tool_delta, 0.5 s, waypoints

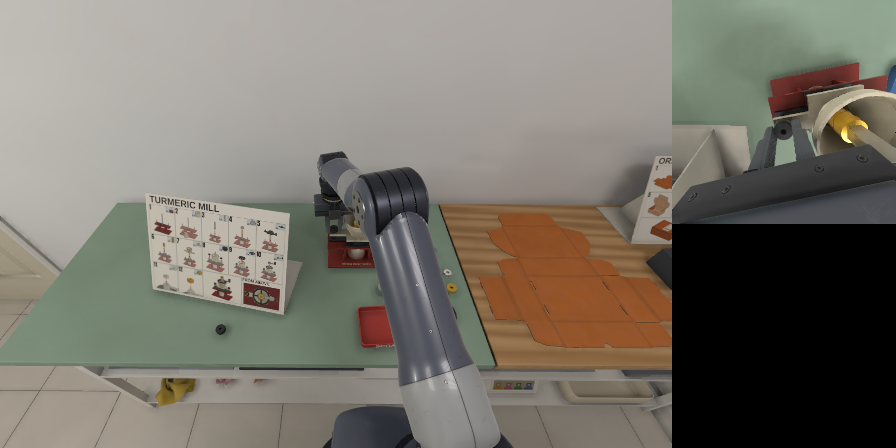R -6 647 619, 0 100 -1, 100 0 10, 24. Base. Camera 781, 0 71 70, 100 0 0

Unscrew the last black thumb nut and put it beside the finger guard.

R503500500500501365486 B500500500
